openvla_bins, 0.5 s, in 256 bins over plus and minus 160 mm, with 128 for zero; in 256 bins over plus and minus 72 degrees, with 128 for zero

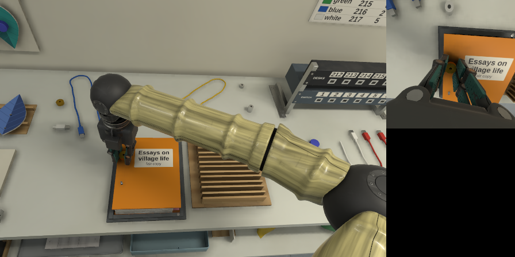R -192 68 732, -11 59 80, 98 20 0, 21. Camera 1522, 11 -59 -80

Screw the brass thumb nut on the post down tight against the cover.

128 128 128 123 154 162 0
